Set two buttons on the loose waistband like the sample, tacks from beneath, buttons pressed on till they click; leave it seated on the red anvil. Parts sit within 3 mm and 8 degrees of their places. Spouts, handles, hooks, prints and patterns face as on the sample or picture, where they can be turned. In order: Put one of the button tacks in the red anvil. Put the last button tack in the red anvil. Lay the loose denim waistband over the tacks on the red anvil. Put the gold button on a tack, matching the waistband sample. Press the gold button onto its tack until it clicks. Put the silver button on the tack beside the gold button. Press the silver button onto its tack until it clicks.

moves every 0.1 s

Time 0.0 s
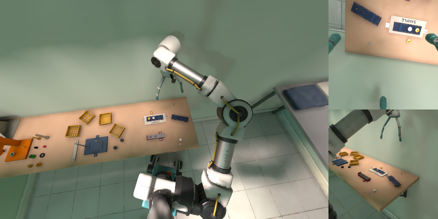C564 R508656360500600500402500522175t500404700i583548700m417548700e567600291

R499499499
B497503500
B488512500
B476523500
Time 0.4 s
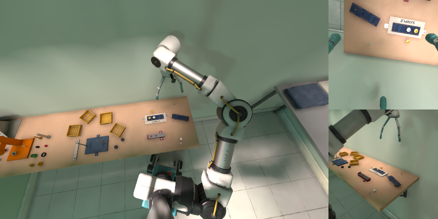C564 R506656360499600500403499522175t500404700i583548700m417548700e565600292

B466533500
B461538500
B460539500
B463535500
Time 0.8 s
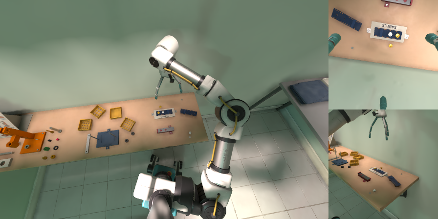C564 R506656360500600500402500522175t500404700i583548700m417548700e567600293

B471527500
B481516500
B492506500
hold
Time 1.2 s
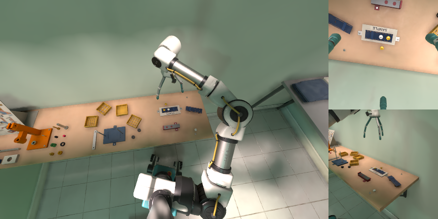C564 R510656360500600500402500522175t500404700i583548700m417548700e570600291

hold
hold
hold
hold
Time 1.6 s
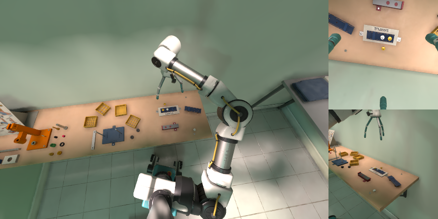C564 R508656360500600500402500522175t500404700i583548700m417548700e567600291

hold
hold
hold
hold
hold
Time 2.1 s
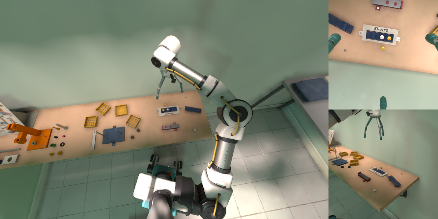C564 R508656360500600500402500522175t500404700i583548700m417548700e567600291

R501502501t500506500i495497500m505497500
R504505503t500512500i490494500m510494500
R508510506t500512500i490494500m510494500
R512515508t500511500i491495500m509495500
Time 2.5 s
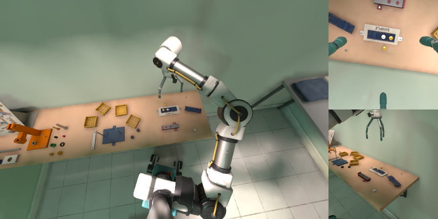C564 R510658361500600500402500522154t500417700i572542700m428542700e568601292

R516520511t500511500i490495500m510495500
R520524514t500511500i490495500m509495500
R524527517t500511500i491495500m509495500
R526530518t500511500i491494500m509494500e512519507
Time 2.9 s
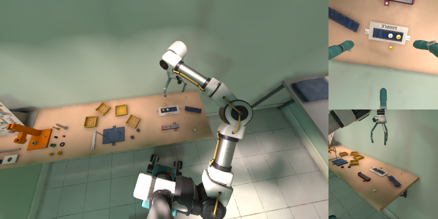C564 R518668367500600500402500522126t500431700i560535700m439535700e572606294

R526531519t500511500i491494500m509494500e510519507
R526531519t500511500i490494500m510494500e509519507
R526531519t500511500i490494500m510495500e508520507
R526531519t500511500i490494500m510495500e507520507
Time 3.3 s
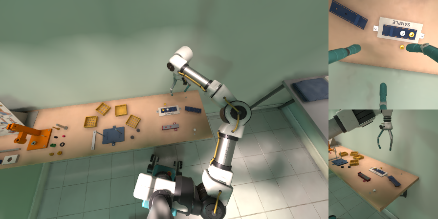C564 R528679374500600500402500522097t500446700i548527700m452528700e576613296

R526531518t500512500i490494500m510494500
R526531518t500512500i490494500m510494500
R526531518t500512500i490494500m510494500
R527531519t500512500i489494500m511494500
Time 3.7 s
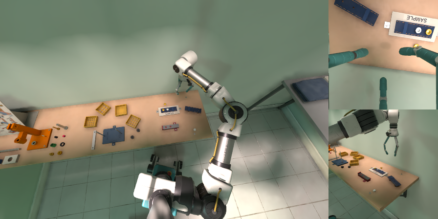C564 R537691381500600500402500522067t500462700i535520700m464521700e578620298

R526531519t500512500i489494500m511494500
R526531519t500513500i489494500m511494500
R525531518t500513500i489494500m511494500e495522508
R524532517t500513500i489494500m511493500e494522507
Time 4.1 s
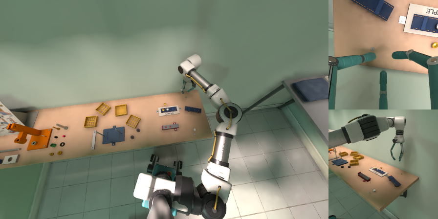C564 R547703388500600499402500522034t500479700i521512700m478513700e578629301

R521535514t500506500i490494500m511493500e494524508
R517538512t500504500i495497500m505497500e494526507
R512540508t500503499i498499499m502499499
R507539505t500507498i494496497m506497497
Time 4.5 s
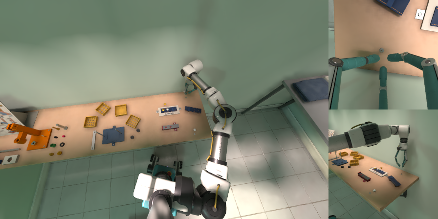C564 R553716392500600499402500522018t500486699i514508699m486508699e577636303

R502534501t500501500i498499500m502499500
R500528499t500498501
R499520498t500497501
R499514499
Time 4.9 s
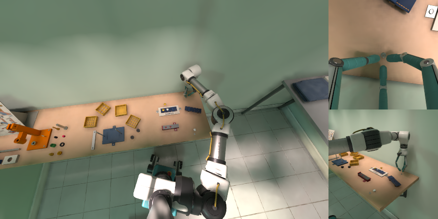C564 R554726393500600500402500522016t500486700i512507700m488507700e577643303

hold
hold
hold
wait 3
R498498498
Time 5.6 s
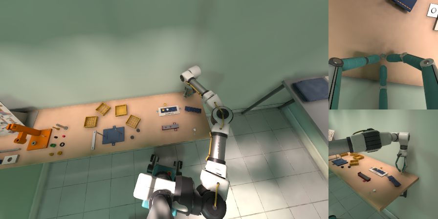C564 R554728393500600500402500522016t500486700i512507700m488507700e577644304

R497497497
hold
hold
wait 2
R500501499
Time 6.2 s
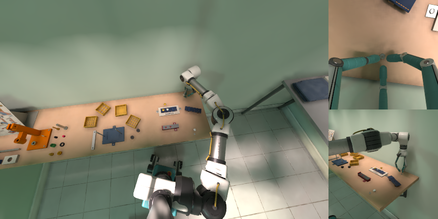C564 R553728392500600500402500522016t500486700i512507700m488507700e578644303

R500503499
R500505499
R499506499
R499506499
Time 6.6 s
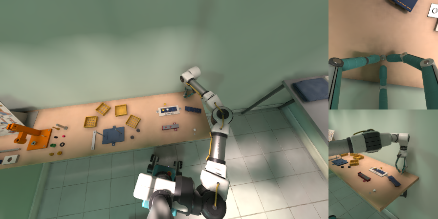C564 R554730393500600500402500522016t500486700i512507700m488507700e578645304

R499506499
R499506499e495503501
R499506498
R499505499
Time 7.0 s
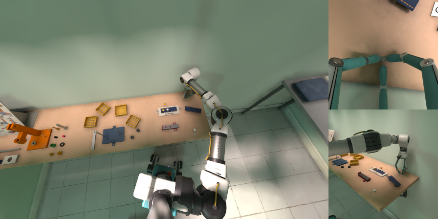C564 R554732393500600500402500522016t500486700i512507700m488507700e577645304

R499505498
R499506499
R498506499
R499505499
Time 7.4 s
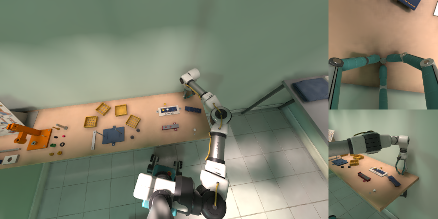C564 R554734393500600500402500522015t500486700i512507699m488507699e577647304

R499499498
hold
R499499499
Ri501501500
Rm499501500
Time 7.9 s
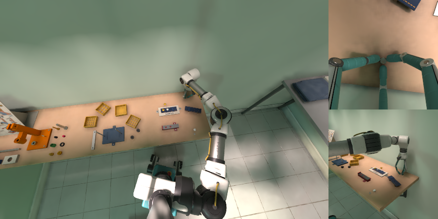C564 R554734393500600500402500522016t500486699i512507699m488507699e577647304

hold
R498498499
R498497499
R498496499t500503500i497498500m502499500
Rt500505500i496497500m504498500
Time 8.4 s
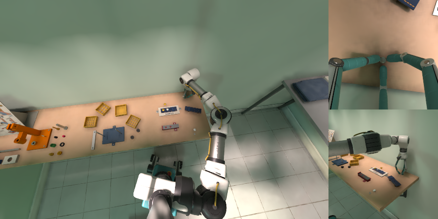C564 R554734393500600500402500522014t500488700i511507699m488507699e577647304

Rt500505500m504497500
Rt500505500i496498500m504497500
Rt500505500i496498500m504497500
Rt500505500i496498500m504498500
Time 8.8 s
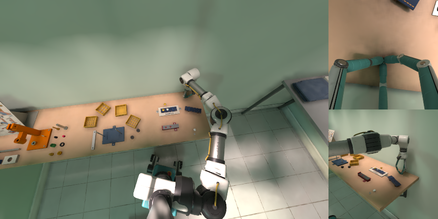C564 R554734393500600500402500522002t500494700i507504700m493504700e577646304

R499498498t500504500i496498500m504498500
R499495498t500502499i497498499m503498499
R499492498t500505497i492496496m508496496
R499485499
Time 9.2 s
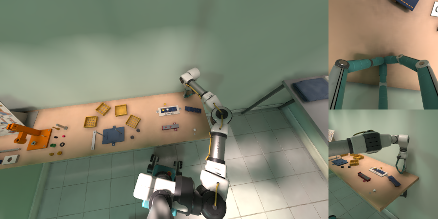C564 R553732393500600500402500522000t500496699i506503699m494503699e577646304

R499481499i493496497
R499480499t500504499
R499484499
R499489498
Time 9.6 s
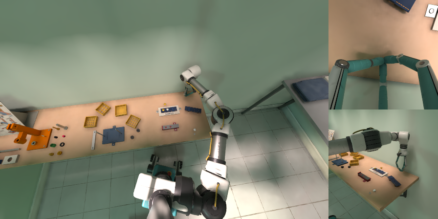C564 R554726393500600500402500522000t500496699i506503699m494503699e577643303

hold
hold
R499499499
Ri492497497
hold
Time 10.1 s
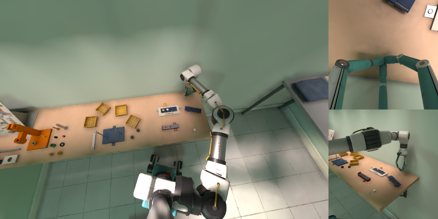C564 R554725393500600500402500522000t500496699i506503699m494503699e578643303

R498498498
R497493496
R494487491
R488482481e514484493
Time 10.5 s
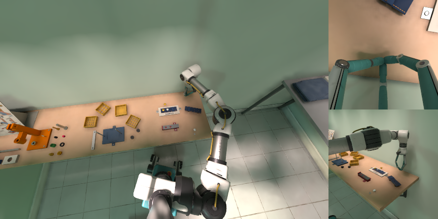C564 R552723391500600500402500522000t500496699i506503699m494503699e579641303

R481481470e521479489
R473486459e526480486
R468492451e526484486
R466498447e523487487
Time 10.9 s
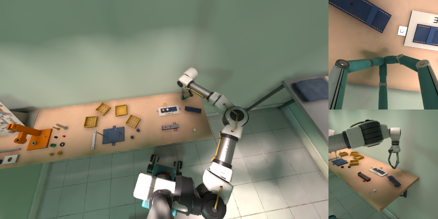C564 R543719377500600501402500522000t500496699i506503699m494503699e588633298

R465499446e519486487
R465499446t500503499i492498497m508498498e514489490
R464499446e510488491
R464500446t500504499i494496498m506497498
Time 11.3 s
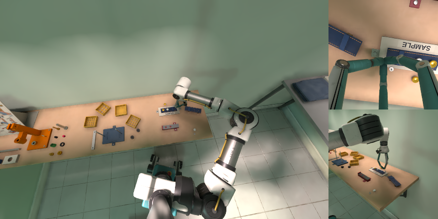C564 R531719358500600501402500522000t500497699i505504699m495503699e594628294

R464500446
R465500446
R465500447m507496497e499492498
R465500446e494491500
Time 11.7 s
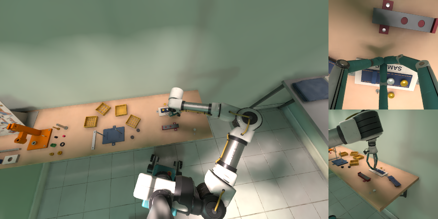C564 R518720339500600501402500522000t500496699i505504699m495503699e595625292

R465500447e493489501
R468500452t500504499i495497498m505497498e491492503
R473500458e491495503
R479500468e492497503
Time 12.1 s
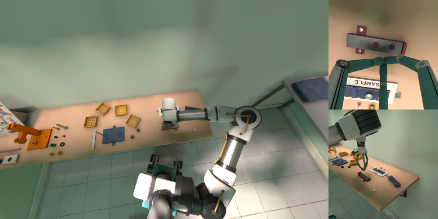C564 R508720323500600501402500522000t500496700i505504699m495503699e591621293

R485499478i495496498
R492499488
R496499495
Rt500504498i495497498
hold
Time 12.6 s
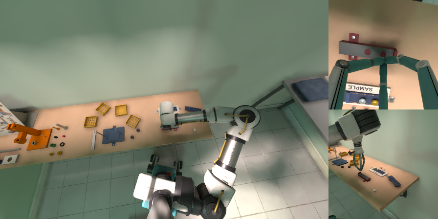C564 R505720318500600500402500522000t500496699i505504700m495503699e589620293

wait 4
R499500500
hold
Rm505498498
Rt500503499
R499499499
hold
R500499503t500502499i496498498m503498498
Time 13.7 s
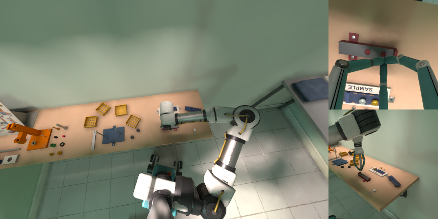C564 R505720318500600500402500522000t500496699i505504700m495504699e589620293

R501499510t500496499i501501499m498501499
R503499522t500491500i506503500m494504500
R504499533t500490501i507504501m493504501
R506499545i506503501e494509506
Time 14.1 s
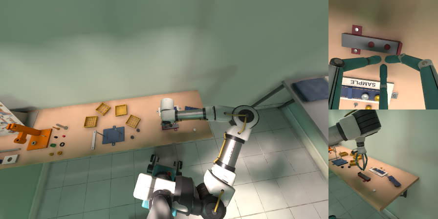C564 R507720325500600500402500522012t500487699i510506699m489507699e589622294

R508499554e492509507
R509499560t500501500i501500500e489512509
R509499562t500501500e485514511
R509499562e481514512
